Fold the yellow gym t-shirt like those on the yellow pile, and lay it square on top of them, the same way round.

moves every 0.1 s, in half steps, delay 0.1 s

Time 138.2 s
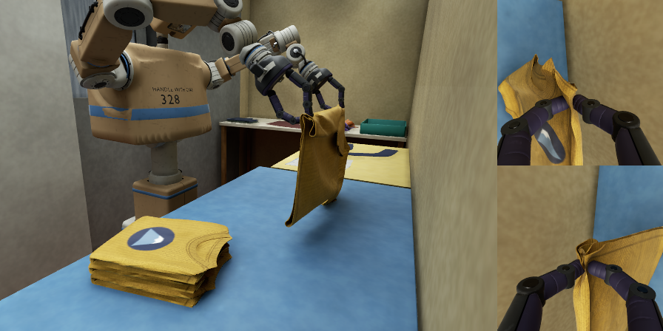C515 R530509415566566466441575530001t500498644i500515645e435456418 L578509508567566466559425470000t500498644i500482644e521455584

R532460482495500491500 L533460484495500491500
R533462484495500491500 L533460484495500489500
R532464482495500489500 L535464483495500489500
R536466481495500489500 L537466483495500489500
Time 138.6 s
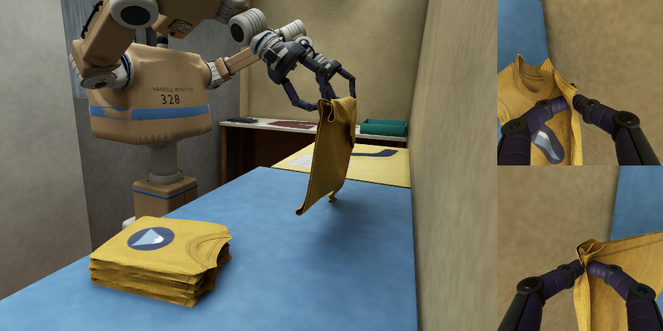C515 R538502411570561464445579527001t500498644i500515644e437456421 L586501505570561464554421472000t500498644i500482644e520454581

R536470481495500489500 L537470483495500489500
R538470480495500489500 L539470482495500489500
R539472482495500489500 L538472480495500489500
R538474480494500487500 L538474480494500487500
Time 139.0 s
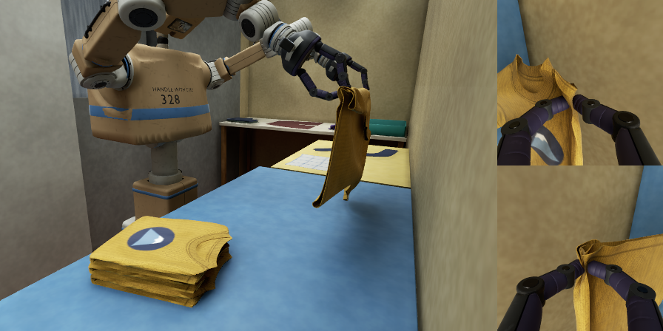C515 R547496407574555462451583525001t500498644i500515644e441457424 L594495500574555462549416475000t500498644i500482644e520455577

R535478483495500489500 L534476482495500489500
R529482485495500491500 L529480485495498491500
R520486490496500493500 L520486490498500492500
R510490493 L511490495498500494500
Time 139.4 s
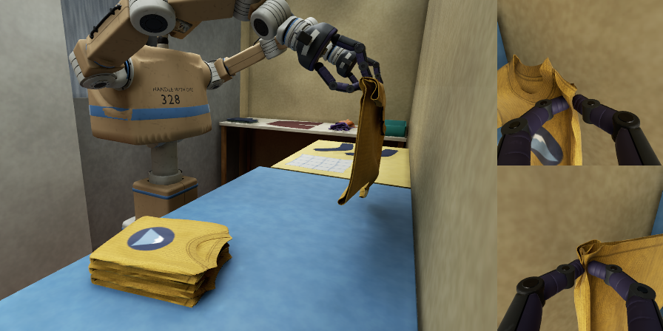C515 R554492403577549460456587522000t500498644i500515644e445459427 L602491496578549461544413478000t500498644i500482644e519457572

R504492499499500496500 L504494499
R498496501 L498496501
hold
Ri500461476
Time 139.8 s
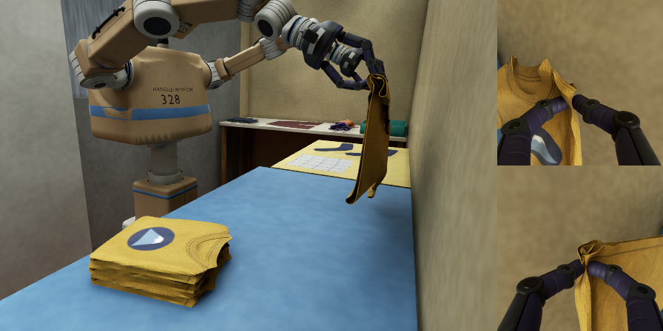C515 R556491402578547460458588521000t500498645i500515644e445459428 L603491496579547460542412478000t500498644i500482644e519457571

hold
hold
hold
hold
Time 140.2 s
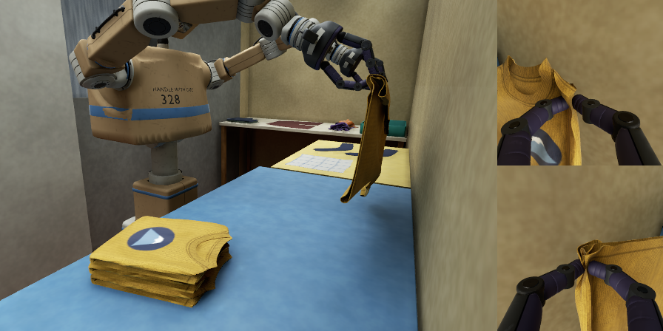C515 R556491402578547460458588521000t500498645i500515644e445459428 L603491496579547460542412478000t500498644i500482644e519457571

R494498502 L495498504
R492498502
hold
hold
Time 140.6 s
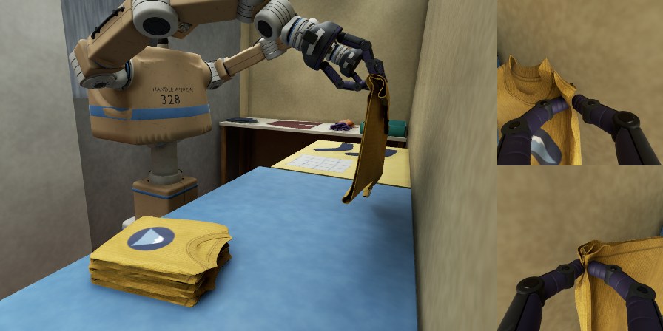C515 R555491402578547460458588521000t500498645i500515644e445459427 L603491496579547460542412478000t500498644i500482644e519457572

hold
hold
hold
hold
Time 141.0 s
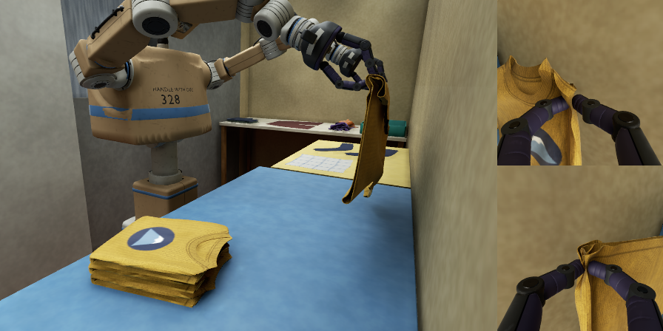C515 R555491402578547460458588521000t500498645i500515644e445459427 L603491496579547460542412478000t500498644i500482644e519457572

hold
hold
R461506518504500505500e484486488 L462506520502500506500
R427518534505500511500 L427518536505500511500
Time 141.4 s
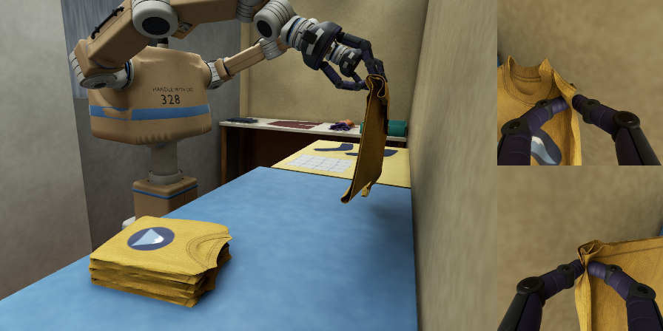C515 R555491403578548460458588521000t500498645i500515644e443458426 L603491496579547460542412478000t500498644i500482644e520457574

R407538544506500515500 L407536546506500515500
R412556541508500514500 L414556542506500515500e504496541
R445570525509500516500 L448572528509500516500
R476572509509500516500 L477572513509500516500
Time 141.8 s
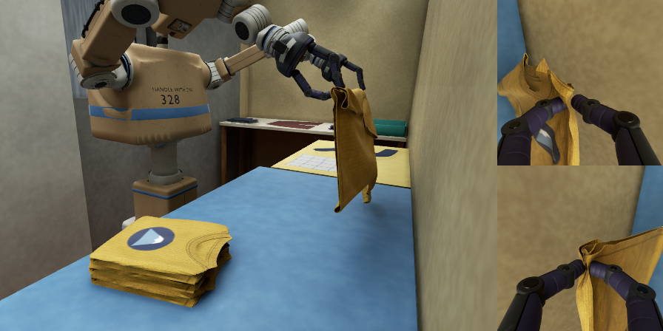C515 R538500411574556463450583525001t500498644i500515644e435456418 L586500504574556462550417475000t500498644i500482644e521455583

R495548504505500511500 L495548504
hold
hold
hold
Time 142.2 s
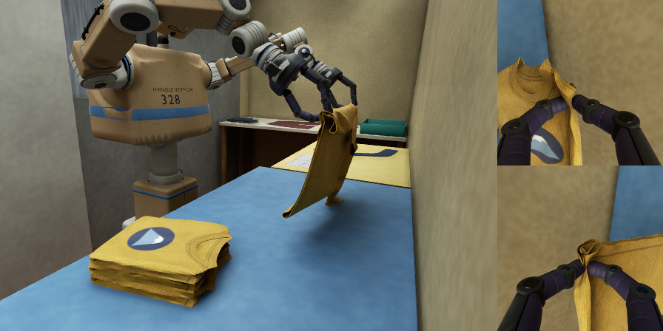C515 R537509412570562464445579528001t500498644i500515644e437458418 L585509505570561464555421472000t500498644i500482644e521457583

R496498501
hold
R500500500 L500498500
R500498500 L500498500
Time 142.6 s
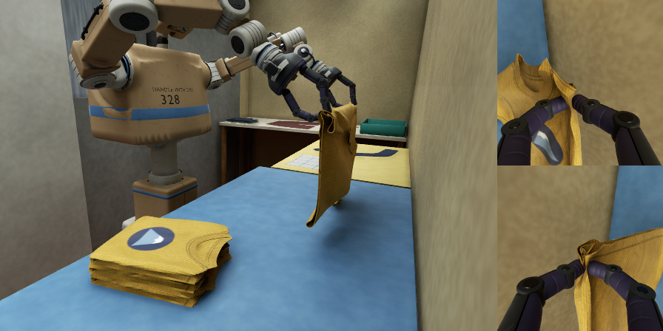C515 R537509412570562464445579528001t500498644i500515644e437459418 L585509505570561464555421472000t500498644i500482644e521457582

R498498501
hold
hold
hold
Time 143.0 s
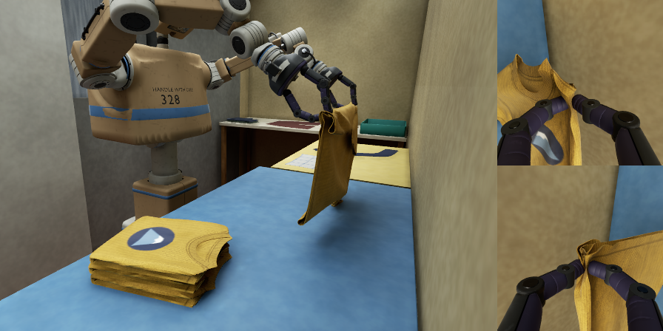C515 R537509412570562464445579528001t500498644i500515644e437459418 L585509505570561464555421472000t500498644i500482644e522458582

hold
hold
hold
hold
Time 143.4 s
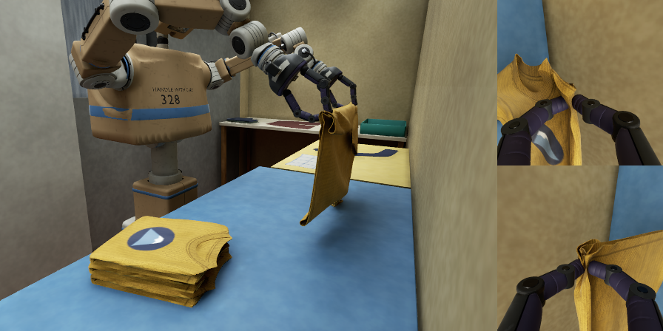C515 R537509412570562464445579528001t500498644i500515644e437459418 L585509505570561464555421472000t500498644i500482644e522458582

hold
hold
hold
hold
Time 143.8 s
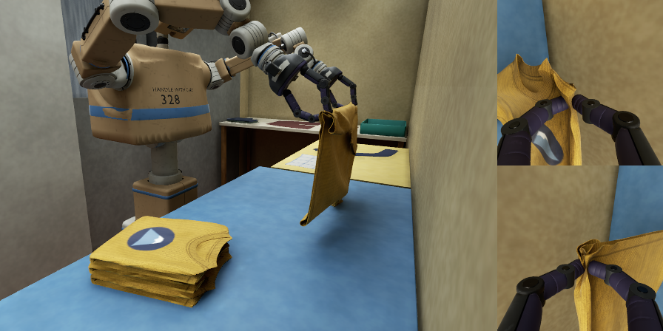C515 R537509412570562464445579528001t500498644i500515644e437459418 L585509505570561464555421472000t500498644i500482644e522458582

hold
hold
hold
hold
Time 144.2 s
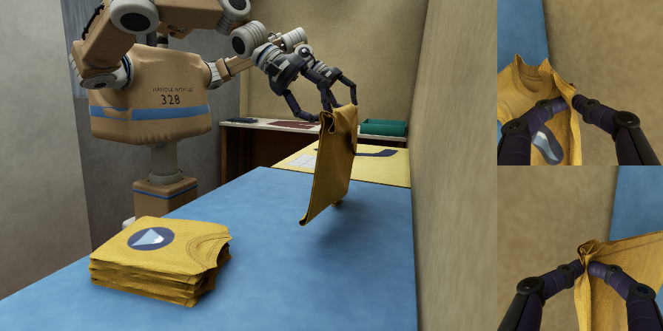C515 R537509412570562464445579528001t500498644i500515644e437459418 L585509505570561464555421472000t500498644i500482644e522458582

hold
hold
hold
L494498502
R498498501 L491500505501500502500
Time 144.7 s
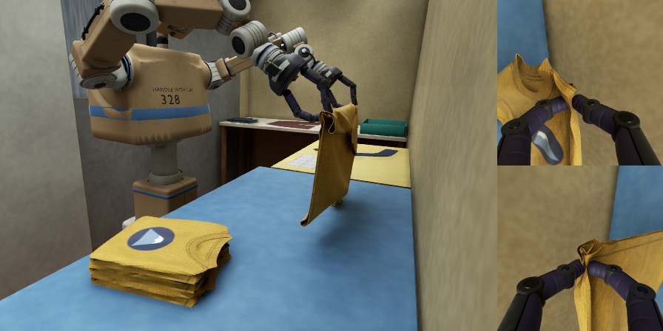C515 R537509412570562464445579528001t500498644i500515644e437459418 L585509505570561464555421472000t500498644i500482644e522458582

L485500506501500504500
R500498500 L481502508503500503500
R500498500 L476504509503500503500
R500498500 L472506512504500505500
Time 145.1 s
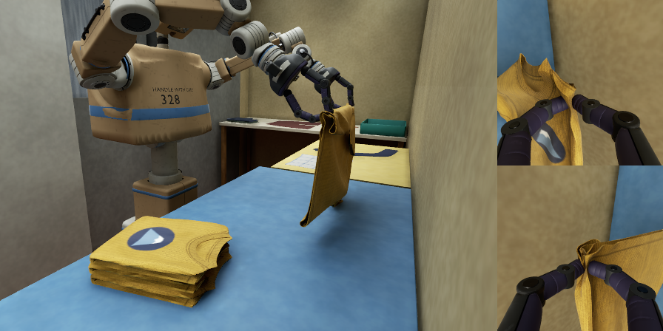C515 R538509411570562464445579528001t500498644i500515644e437459419 L582510506569564465557423471000t500498644i500482644e521457583

R500498500 L470506513504500505500
R502498499 L473506514504500505500
L476506511502500506500
R500498500 L480504510502500506500
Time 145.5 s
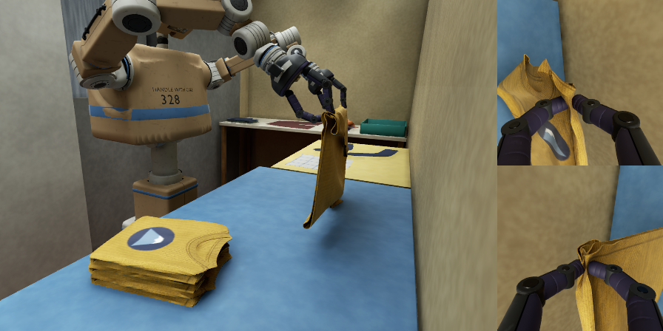C515 R539510411570562464445579528001t500498644i500515644e438459419 L577512509566567466559426470000t500498644i500482644e521456585

L483502507
R498498501 L487502506
hold
L496498501501500502500
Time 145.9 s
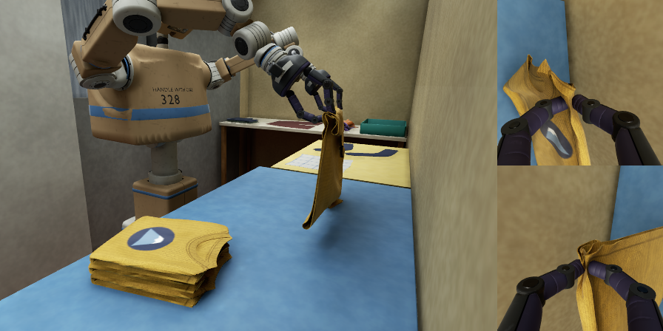C515 R539510411570562464445579528001t500498644i500515644e438459419 L575513510565568467560427469000t500498644i500482644e521456586

hold
hold
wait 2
R496494501 L497496503
L495496504
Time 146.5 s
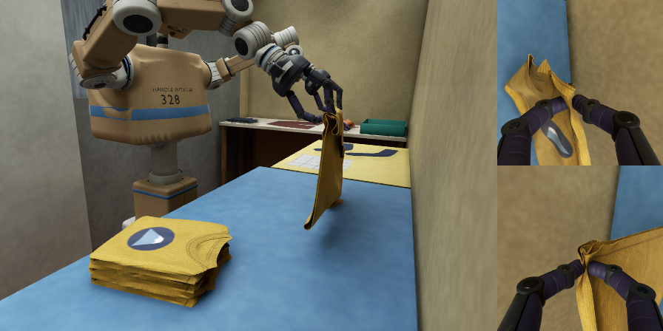C515 R539510411570562464445579528001t500498644i500515644e438459419 L575513510565569467561427469000t500498644i500482644e521456586

R496494501
hold
hold
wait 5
R422552538505500511500 L436510531507500510500
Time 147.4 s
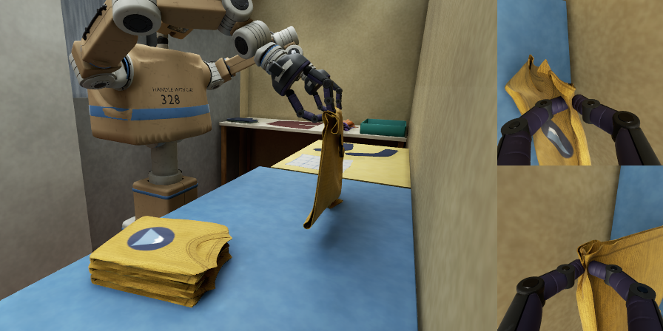C515 R539509411570562464445579528001t500498644i500515644e438459419 L574513510565569467561427469000t500498644i500482644e521456586

R348608577511500524500 L376524560513502521500e482464530
R310648592515500531500 L344564578514500527500e478458530
R314676591517502535500e504536486 L340624581515498531500i500538478e495492506
R338678579517502537500e522536504 L360666575515498529500e522538481
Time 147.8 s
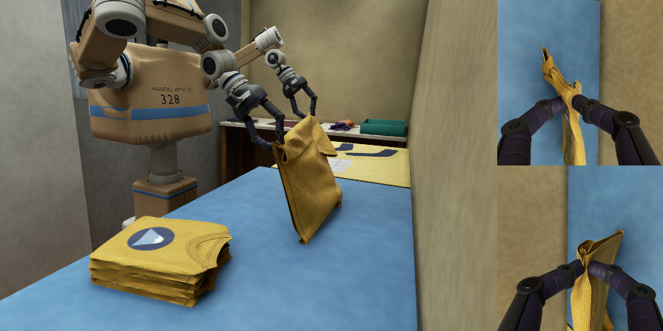C515 R506538428558576471432565535001t500498644i500516645e433464412 L546527524553580473572441463000t500498644i500482644e518451591

R370650562514500533500e528540508 L386680565514500525500e536572460
R405606545512500526500e522542504 L412658549510500520500e536584454
R427576534507500517500 L430630538509500516500e530586460
R451544523505500509500 L453584524e516560470
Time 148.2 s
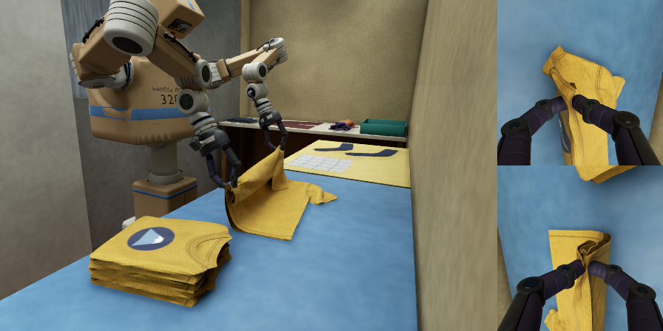C515 R484563439544587477422549540001t500498644i500516645e438472414 L527560535541589480579454459000t500498644i500482644e525466582

R478518511i500460475 L476536511
R492502502
R498498501501500502500
L498496501501500502500
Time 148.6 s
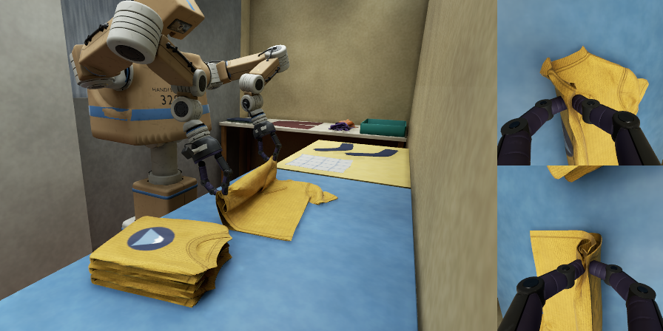C515 R481566440542588478422547540001t500498644i500516645e439474414 L524565536540590480580456459000t500498644i500482644e525470579

hold
hold
hold
L499498502
hold
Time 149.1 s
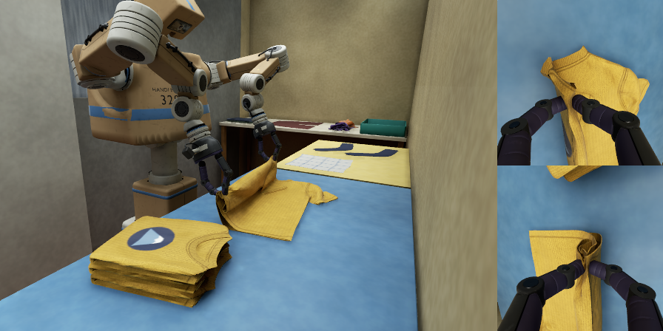C515 R481566440542588479421547540001t500498644i500516645e439474414 L524565536539590481580456459000t500498644i500482644e526469580

hold
hold
R496500501 L494500502
R491504505501500502500 L489506505
R486512508 L481512508501500502500
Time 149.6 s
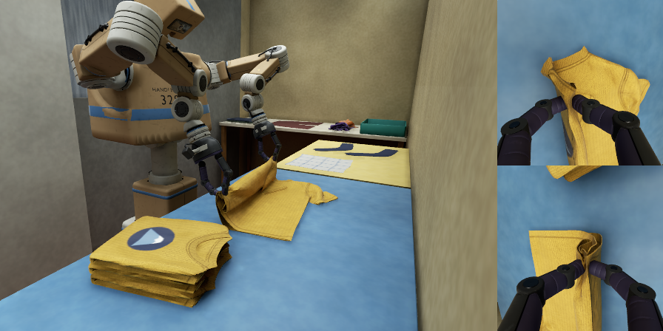C515 R481566440541588479421547540001t500498644i500516645e439474414 L524566537539590481580456459000t500498644i500482644e526470580

R481516512501500504500 L476518511501500504500
R475520514501500504500 L471522515502500506500
R469524515504500505500 L466526518504500505500
R468528518504500505500 L464528519504500507500
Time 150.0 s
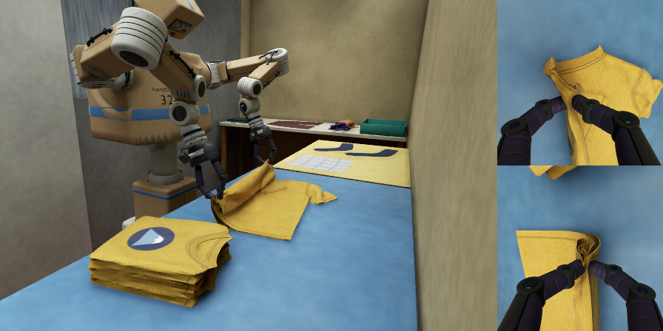C515 R476571443539590480420544541001t500498644i500516645e441477415 L518571540536592482581460458000t500498644i500482644e526474577

R468528518502500506500 L463530517502500508500
R468526520501500504500 L464528519502500508500
R468526518501500504500 L465526521504500507500
R468526518501500504500 L464526519504500507500
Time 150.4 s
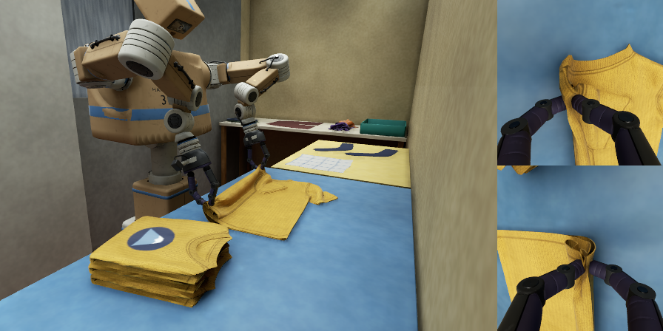C515 R470577447536591481419541541001t500498644i500516645e444483417 L511578544531594484583465457000t500498644i500482644e527480574

R468526518504500505500 L465524517504500507500
R470522517 L469522515504500507500
R474518516501500504500 L474518516504500507500
R481512512 L481510512502500506500
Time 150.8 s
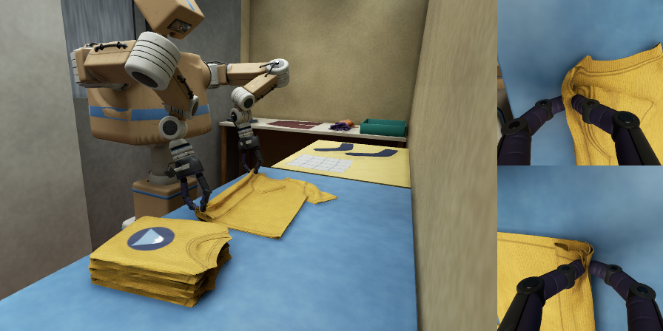C515 R464582450534593483418538542001t500498644i500516645e446487419 L505583547526596487585470456000t500498644i500482644e526485572

R486508508 L486506508501500504500
L491502505
hold
hold
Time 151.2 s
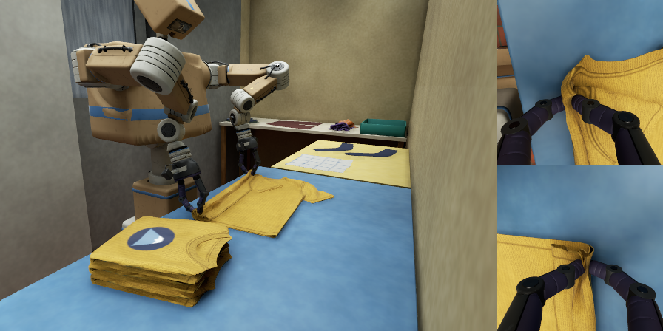C515 R463584451533593483417537542001t500498644i500516645e447489421 L504584548525596487586472456000t500498644i500482644e527486573

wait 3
Rt500522485i500464479 Lt500479485i500535481
Rt500503495i500482492 Lt500500496i500518493
Rt500479501i500506500 Lt500524502i500496501
R496498501502500499500t500472502i500515502 L498496501t500532502i500487502
Rt500471502i500521503 L498496501501500502500t500532502i500481503
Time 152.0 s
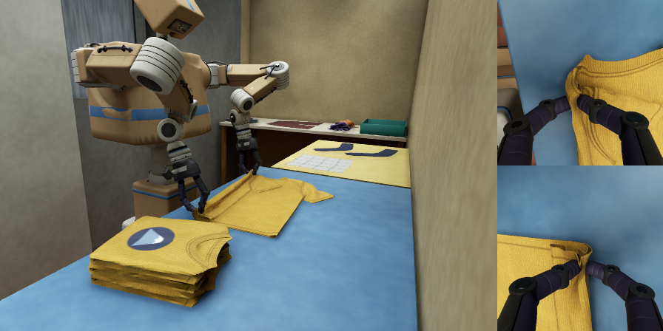C515 R463584451533593483417537542019t500482645i500518644e447489420 L504584548525596487586472456019t500517645i500481645e527486573

R496496501502500501500t500485501i500514502 L496496499t500516501i500487502
R495496504t500496500i500505500 L494496502502500501500t500504501i500495501
R493496504501500502500 L491496505503500503500
R491496505501500502500t500502500 L491496505t500498500i500501500
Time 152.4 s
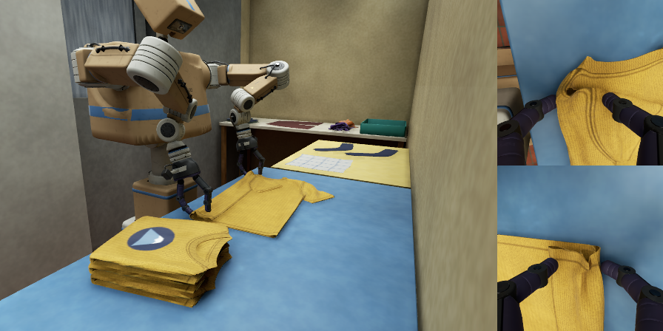C515 R462584451532593484417536543046t500468646i500531646e446489419 L503584548523597489586474456047t500532646i500469647e527486573

R491496505501500504500 L491498505501500502500
R489496505 L491498505501500502500
R489496505501500502500 L489496505501500504500
R491496505501500502500 L490494503
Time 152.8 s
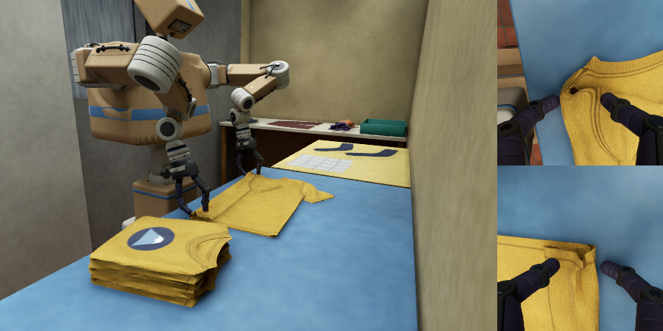C515 R460583452531594485416534543045t500469646i500531646e447488420 L501584549521597489587476456045t500531646i500469647e527486574

R493494504501500504500 L490494503501500504500
R493490504504500505500 L492492502503500503500
R493486504504500505500 L492486502504500505500
R493480504504500507500e493472490 L492480502504500507500
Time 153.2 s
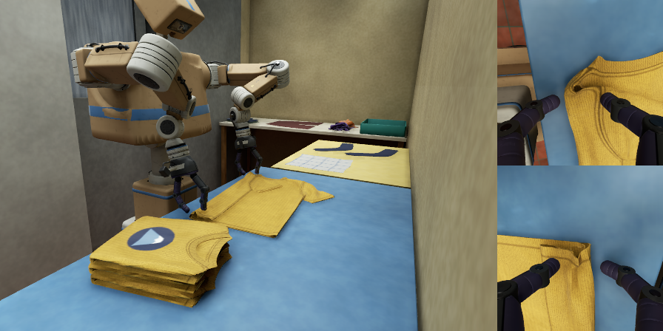C515 R459582453528595487415531544045t500469646i500531646e446487419 L500582550518598491587479455045t500531646i500469647e527484574

R493476504502500508500e492472494 L492476502502500508500
R495472504504500507500e491470490 L495472504504500507500
R496472501504500507500e486474488 L496472501504500507500
R499470498 L500470500
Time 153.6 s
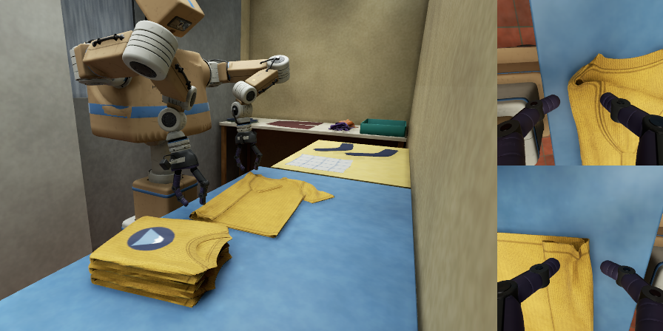C515 R458578453522597489414525544045t500469646i500531646e444481417 L499578550513599494588485455045t500531646i500469647e527479578

R509464495 L507464496e497460518
R515464494 L514464492
R522462489 L521462487
R529460485 L529460485
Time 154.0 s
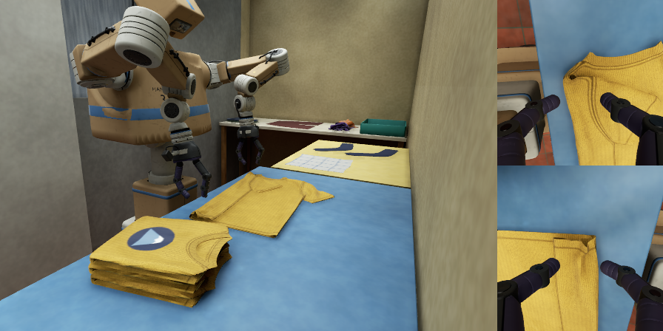C515 R462570451522597489414524544045t500469646i500531646e441474415 L502570548513599494588486455045t500531646i500469647e526471581

R531460485 L531460485
R520472490 L520474490
hold
hold
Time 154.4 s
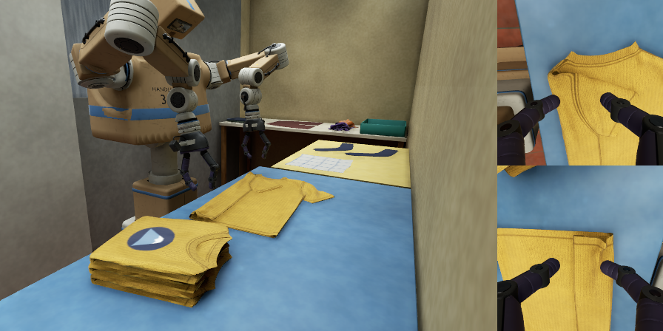C515 R466565449522597489414524544045t500469646i500531646e438470414 L507565546512599494588486455045t500531646i500469647e525467585

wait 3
L498498501
L498500501
hold
L498498501
hold
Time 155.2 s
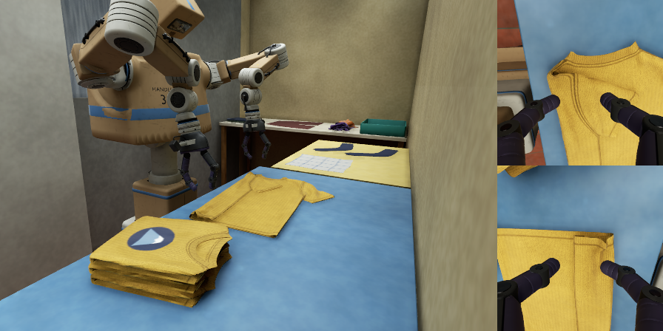C515 R466565449522597489414524544045t500469646i500531646e438470414 L507566546512599494588486455045t500531646i500469647e525467585

Rt500504500i500496500 L500496500t500496500i500504500
R506498498t500508498i500489498 L507498494498498501500t500493499i500511498
R513498494502500501500t500503500i500496500 L515498487495496504500t500497500i500503500
R524498489506502500500t500509498i500487497 L529498477493492506500t500492498i500512497
R533498486508502500500t500498501i500503501 L542498467490490507500t500501501i500497501
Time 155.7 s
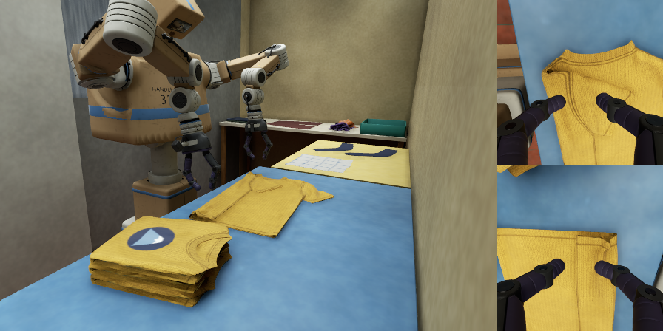C515 R469565448521597491414523545031t500475645i500523645e436471412 L510566543510599492590487458032t500525645i500476646e526468588

R542500481511500501500i500503501 L554498457486486508500i500497501
R552500478511500503500 L562498450484484509500t500504501e504516522
R555502475511502501500 L568498447483484511500e503516512
R553502476513502500500 L568498448483484511500
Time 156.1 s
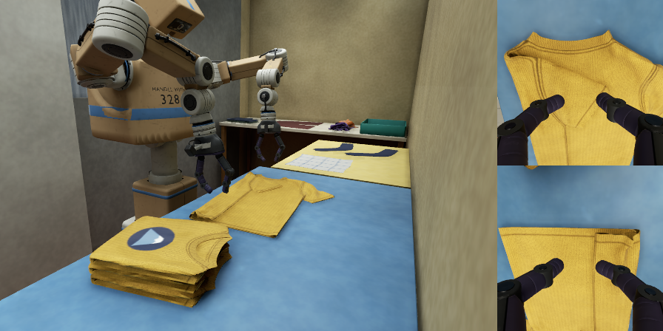C515 R480566443520598499414518547036t500473646i500526646e433474409 L523566533504598482595490469036t500527646i500474647e527471592

R551504476513500500500 L566498449482482510500
R551502476513500500500 L564500450482482510500
R549504477513500500500 L562500450482482510500
R549506477513502500500 L562500450484482509500
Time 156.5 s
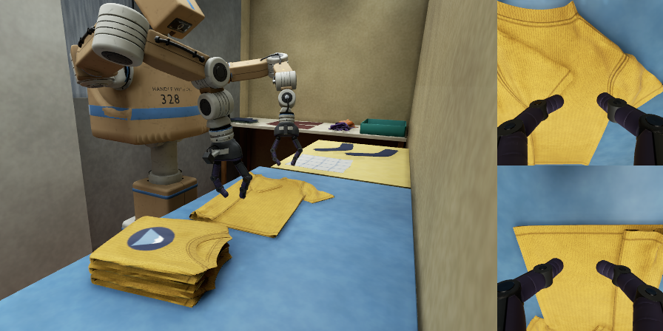C515 R491567438518598508414512549036t500473646i500526646e434477409 L537566521499596471598496482037t500527646i500474647e528476591

R548508478511502501500 L562500450484482509500
R548512479511502501500 L560504451483484507500
R548518478509502502500 L560512451482482503500
R546524480509502502500 L559522451481482499500
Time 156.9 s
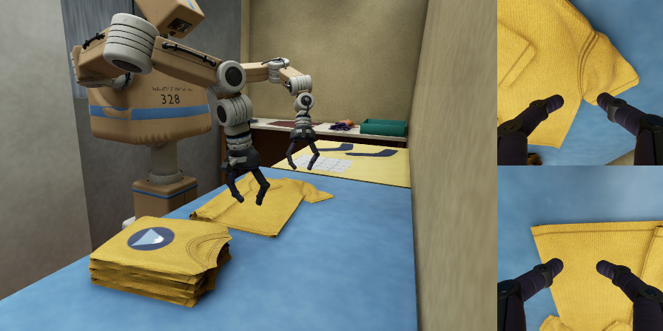C515 R501570434517597516414507551036t500473646i500526646e439481412 L550568510497592460600500494037t500527646i500474647e528482585

R546528480509502502500 L559534451483482499500
R544532481509504502500 L555540454485482498500
R538532480509504502500 L548540459485484498500
R531528485506502500500 L540538465487486498500
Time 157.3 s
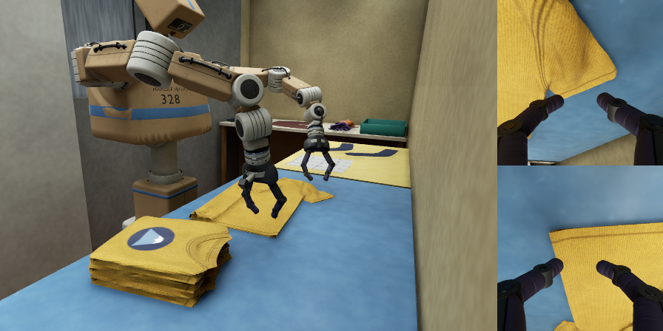C515 R511577430515596522415501553036t500473646i500526646e448488421 L562576500502587450600501506037t500527646i500474647e527492576

R522518489504502499500 L528528475491490497500
R513510494 L514516485493492498500
R504504499502500499500 L504506493
R498498501
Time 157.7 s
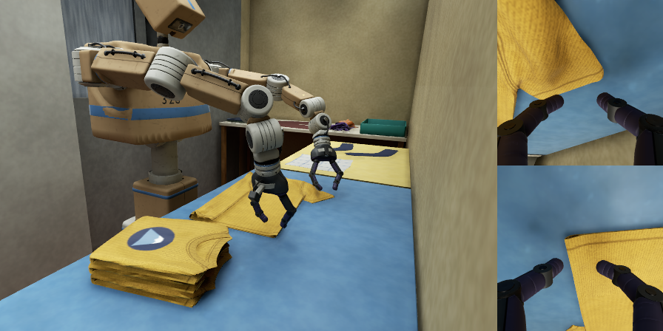C515 R515581428515596525415500553036t500473646i500526646e452493428 L567580496506584446599501512037t500527646i500474647e526498572

L496498501499500498500
hold
hold
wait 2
R492496502
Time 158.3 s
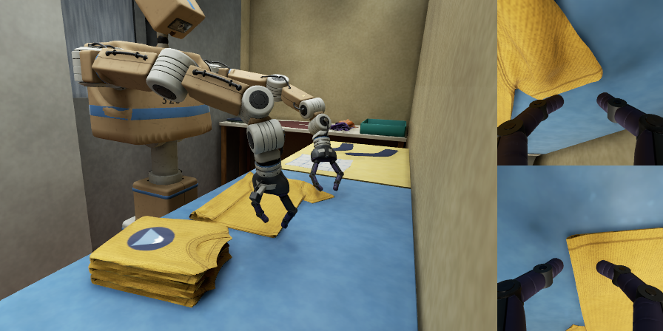C515 R515581428515596525415500553036t500473646i500526646e452493428 L567581496506584446599500512037t500527646i500474647e526498572

R490496503 L496494501
hold
hold
hold
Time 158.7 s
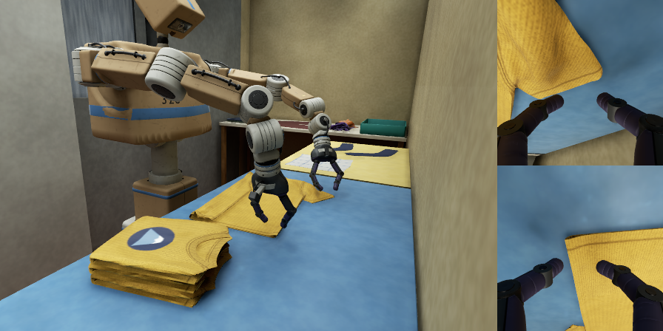C515 R514581428515596525415500553036t500473646i500526646e452493428 L567580496506584446599500512037t500527646i500474647e526498572

R493502504 L495502506
R490506503 L496508507
R486514502 L495514510
R486518502499500498500 L495518512500498500500
R487516504 L495516512
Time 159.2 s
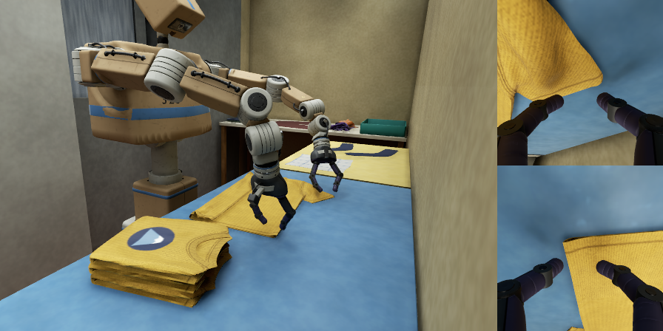C515 R513583428515596525415500553036t500473646i500526646e451494426 L567583497506584446599500512037t500527646i500474647e526500573

R488510503 L497512509
R492504502
hold
L496496501
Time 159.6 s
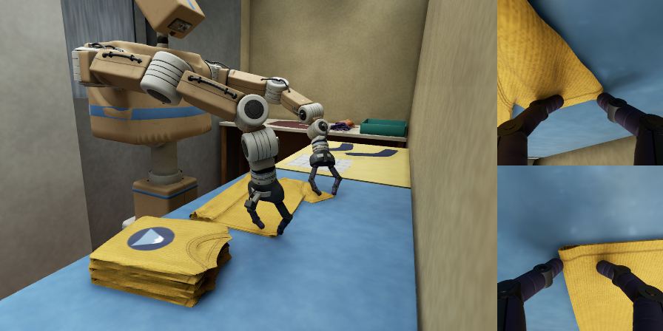C515 R512585428516596525415500553036t500473646i500526646e450495425 L567586499507584446599500512037t500527646i500474647e526501573

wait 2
R495498504 L496498501
R495500504 L496500499
R495502504 L496502499
R497504503 L498502499
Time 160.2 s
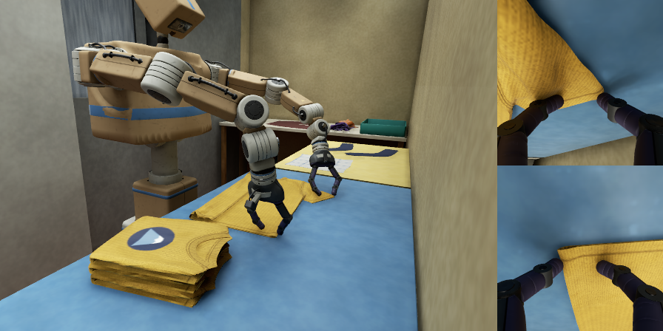C515 R513586428516596525415500553036t500473646i500526646e450496426 L567586498507584446599500512037t500527646i500474647e525502573

R497504503 L498502499
R497502503
R494502502 L496500499
Ri500501501 L498502499
